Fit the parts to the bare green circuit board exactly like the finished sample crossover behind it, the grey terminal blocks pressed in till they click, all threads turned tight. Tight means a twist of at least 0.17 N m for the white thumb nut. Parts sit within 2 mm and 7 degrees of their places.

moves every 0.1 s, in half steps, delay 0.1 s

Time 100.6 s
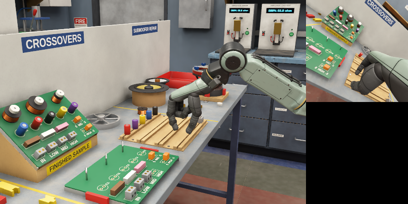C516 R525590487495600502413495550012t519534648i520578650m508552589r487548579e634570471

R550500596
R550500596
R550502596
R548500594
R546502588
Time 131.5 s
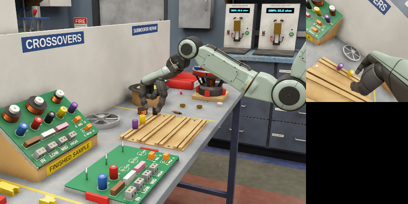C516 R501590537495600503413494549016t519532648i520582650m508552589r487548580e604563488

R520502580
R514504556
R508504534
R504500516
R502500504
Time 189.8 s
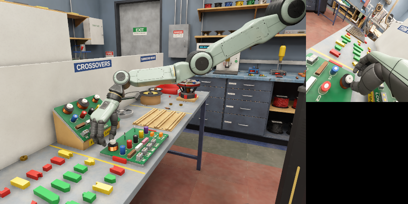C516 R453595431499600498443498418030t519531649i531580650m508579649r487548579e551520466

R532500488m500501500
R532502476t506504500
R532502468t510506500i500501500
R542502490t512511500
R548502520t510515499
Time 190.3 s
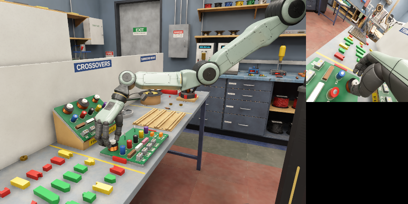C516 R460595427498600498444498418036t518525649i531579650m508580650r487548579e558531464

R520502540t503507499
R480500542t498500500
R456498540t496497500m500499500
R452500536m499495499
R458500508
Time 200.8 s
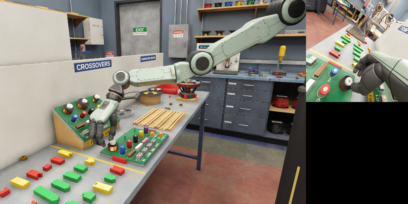C516 R453595430499600498443498418031t517530649i531580650m508579650r487548579e551520465

R538502494t506503500
R538504494t510503500
R524506502t513502500
R504508514t513504500
R494504518
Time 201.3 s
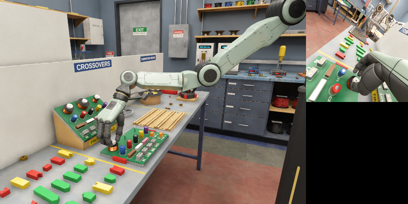C516 R460595430498600498444498417029t521532648i531580650m508579650r487548579e559533465

R496504512
Rt500501500
Rt496499500
Rt495498500
Rt495501500i500497500m500497500
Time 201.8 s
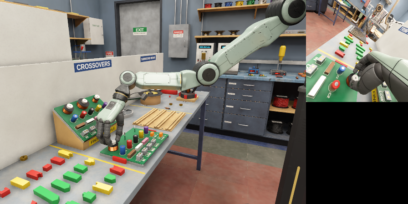C516 R459596432498600498444497418026t523534648i531580650m508579650r487548579e559532466

Rt497503500i500495500m500496500
Rm500496500
Rt500503500i500495500m500496500
Rt500498500i500495500m500496500
Ri500495500m500496500
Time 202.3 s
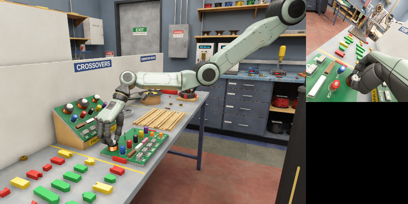C516 R459596432498600498443498418019t520536649i531574650m508574650r487548579e559532466

Ri500500499m500498500
Rt501512497i499495498m500496498r500500499
Rt502525493i498489496m499491495r500500497
Rt503528490i498486495m499488494r500500496
Rt503527491
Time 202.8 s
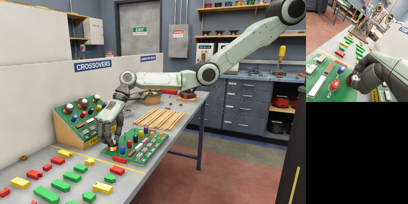C516 R459596432498600498443498418015t520538648i531572650m508572649r487548577e559532466

Ri497485495m500488495r500500497
Rt503527490m500487494r500500497
Rr500500497
Rt503529489i497484494m499487494r500501497
Rr500501497
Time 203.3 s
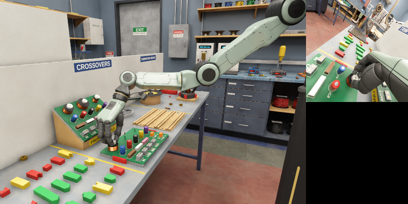C516 R459596432498600498443498418015t520538648i531571650m509571649r487548573e559532466

Rt503530489m499486494r500501497
R500500500500508500500t504531488i497483493r500501497
R500498500500522500500m499486493
R502498500500532500500t504532487r500502498
R502498500500536500500m499485493
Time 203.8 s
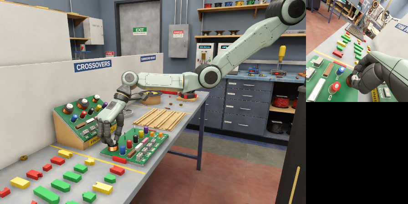C516 R459596432499600498437498422014t519538648i531571650m508571649r487550568e561535466

R500498500500536500500
R500498500500536500500
R500498500500536500500
R500498500502534502500t510531488
R500498500502534502500
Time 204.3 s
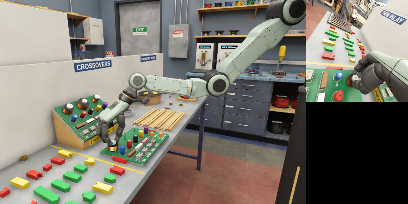C516 R460596432498600498413498450014t515539648i531570649m509572649r487552567e569543463

R500498500500536500500
R500498500500536500500
R500498500500536500500t511532487m498484492
R500498500500536500500
R500498500500536500500
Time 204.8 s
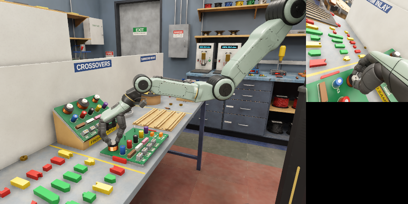C516 R460596432498600499402498482013t515539648i531570649m508572649r487552567e574546459

R500498500502536500500
R500498500502536500500t513532488
R500498500500528502500
R500498500500514502500
Rt515532487i496483493
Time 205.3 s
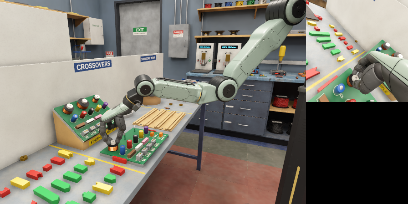C516 R460596431497600500400497509013t515539648i531570649m507572649r487552567e575547455

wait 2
Rt507517495i498491497m500492497
Rt499500500i501500500m500499500
Rt499500500i500501500m500501500
Rt501500500
Rt501500500i499501500
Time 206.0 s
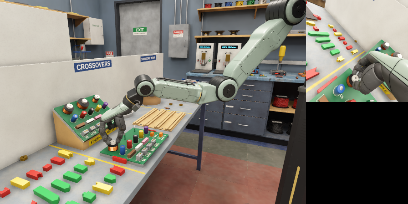C516 R459596431497600500401497511017t513537648i532571650m507573650r487552567e575546454

Ri500501500m500501500
Rt501498499i500502499m500502499
Rt502498499i500502499
R500500500i499502500m500501500
hold
Rt502501501r500498505
Rt503501501i500501500m501501500r500497507
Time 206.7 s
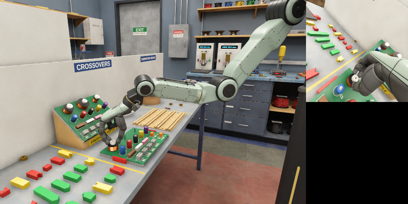C516 R459596432497600500401497511022t515534647i531575649m507576649r487552567e575546454

Rt503501501r500498509
Rr500499507
Rr500500504
Rt501498500i500504500m500503500r500500502
R500496500r500500501
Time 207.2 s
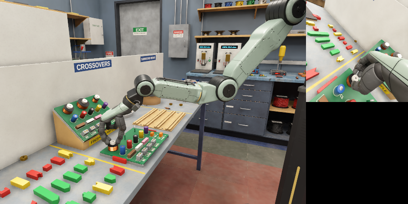C516 R460596432497600500401497511022t518535648i531576649m508576649r487549578e575546454

Rr500500501
Ri500501501r500500501
R502500500500500498500
R500502500
R500504500t500503501i500497500m500498501
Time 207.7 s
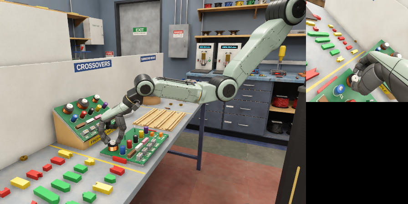C516 R460595431498600500401498511028t519533648i531580650m508579649r487549579e575546454

Rt500504501i500494500m500496501
Rt500504500i500494499m500496500
Rt500506500i500494500m500494500
Rt500501500i500494500m500494500
Rt500501500i499500500m500499500
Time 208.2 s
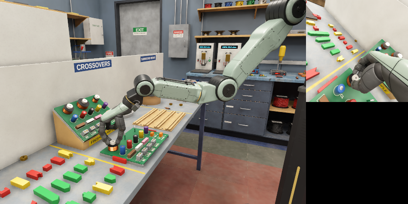C516 R460596431498600500401498511019t519537649i531574650m508575650r487549579e574546454

Rt501514496i498495498m500495497r500500499
Rt503528490i498489495m500489494r500500496
Rt504536485i497484494m499484492
Rr500500496
Rt504534486i497484494m499483492r500500497
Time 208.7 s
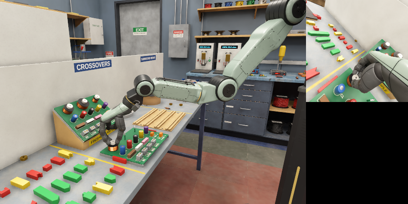C516 R460596431498600500401498511014t520539648i531572650m508573650r487549576e574546454

Rr500500497
Rr500501497
hold
Rr500501497
hold
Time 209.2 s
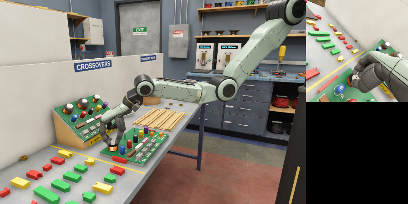C516 R460596431498600500401498511014t519540648i531571649m507573649r487550572e575546454

Rt504534486r500501497
R498498502500510502500
R498496502500526502500
R496496504500536500500r500501499
R496498504500538500500
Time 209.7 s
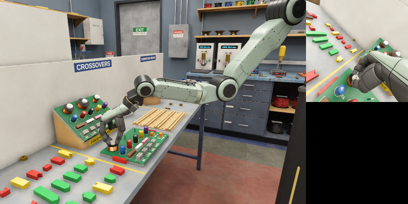C516 R460596431497600500402497520014t518540648i531571649m507573650r487551568e574546453

R498496504500538500500
R498496504502540500500
R498498504502540500500t510534486
R500496504500540500500
R500496504500540500500t513534486i497488495
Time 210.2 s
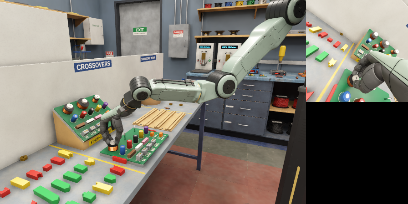C516 R459596431498600501415498553013t513540648i531569649m508574650r487552567e570540447

R498496504502540500500
R500496504502532500500t516534486
hold
R502496506500506500500t518534486m499481491
hold
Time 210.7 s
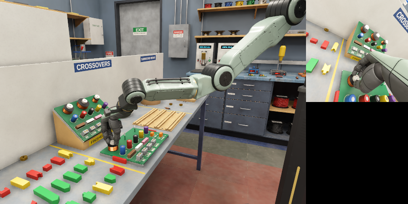C516 R459596431498600502433497574012t511540648i531568648m507575650r487552567e564532442

hold
R502498502500500500500
hold
hold
Rt515534485i497488495
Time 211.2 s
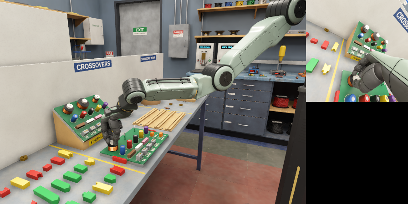C516 R459596431498600501432497574012t516541648i531568649m506575650r487552567e564532442

R500498500500500500500
hold
hold
hold
R500500500500500500500
